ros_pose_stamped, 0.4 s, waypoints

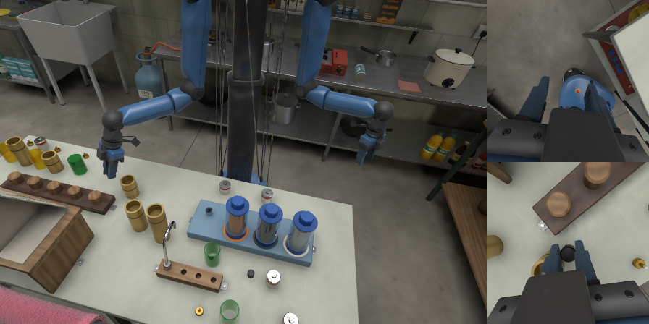R 328 -572 116, 23 -26 -94, -75 -66 0, 23. L 341 451 151, 8 4 -100, 43 -90 0, 56. Base. Camera 1099 -192 925, -70 12 -70, 12 99 6
right_pose: {position: {x: 0.3281, y: -0.5724, z: 0.1164}, orientation: {x: 0.896, y: -0.407, z: 0.161, w: 0.074}}
right_gripper: {position: 0.0228}
left_pose: {position: {x: 0.3413, y: 0.4509, z: 0.1508}, orientation: {x: -0.975, y: -0.220, z: -0.043, w: 0.009}}
left_gripper: {position: 0.0557}
base: {forward: 0.0000, left: 0.0000, turn_left: 0.000}

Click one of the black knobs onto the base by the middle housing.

right_pose: {position: {x: 0.3793, y: -0.4294, z: 0.1227}, orientation: {x: 0.919, y: -0.353, z: 0.163, w: 0.066}}
right_gripper: {position: 0.0000}
left_pose: {position: {x: 0.3412, y: 0.4509, z: 0.1508}, orientation: {x: -0.975, y: -0.220, z: -0.043, w: 0.008}}
